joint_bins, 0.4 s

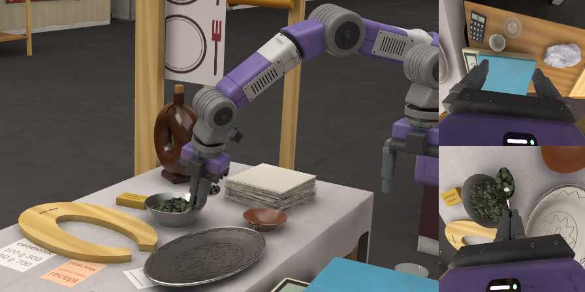R joints 23 59 -26 59 -12 52 -29, 465 -553 76, -15 -23 -96, -5 97 -23, 6. L joints -37 56 -9 80 -12 56 39, 474 -90 198, 0 0 -100, 0 100 0, 94. Torso joints 241. Camera 1705 243 616, -82 -50 -27, -53 85 4

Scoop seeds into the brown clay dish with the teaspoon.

117 127 116 144 142 131 179 0 128 128 128 128 128 128 128 255 128
